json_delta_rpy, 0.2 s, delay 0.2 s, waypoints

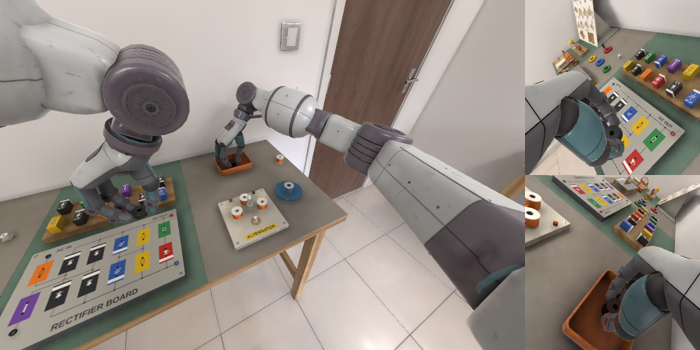R 854 -121 30, 0 -1 -100, -28 96 -1, 22, tips 22 37 153, 30 79 154, 5 80 154. L 563 126 156, 1 -1 -100, -19 -98 0, 20, tips 22 -35 153, 30 -77 154, 6 -75 154. Base. Head -20 39. Camera 255 -30 432, 73 -27 -63, -35 -94 0

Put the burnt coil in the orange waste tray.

{"right": {"position": {"x": 0.2, "y": -0.1, "z": -1.1}, "rotation": {"roll": 0.5, "pitch": -0.2, "yaw": -0.2}, "grip": 0.07, "thumb": {"thumb_x": 0.9, "thumb_y": 15.1, "thumb_z": -3.9}, "index": {"index_x": -0.6, "index_y": -9.8, "index_z": -2.8}, "middle": {"middle_x": 0.5, "middle_y": -4.1, "middle_z": -1.7}}, "left": {"position": {"x": 0.1, "y": -0.1, "z": 0.0}, "rotation": {"roll": -0.2, "pitch": 0.2, "yaw": 0.5}, "grip": 0.05, "thumb": {"thumb_x": 1.6, "thumb_y": -12.1, "thumb_z": -3.0}, "index": {"index_x": -0.7, "index_y": 8.2, "index_z": -2.5}, "middle": {"middle_x": 0.3, "middle_y": 3.8, "middle_z": -1.8}}, "base": {"forward": 0.1, "left": 0.1, "turn_left": 0.0}}
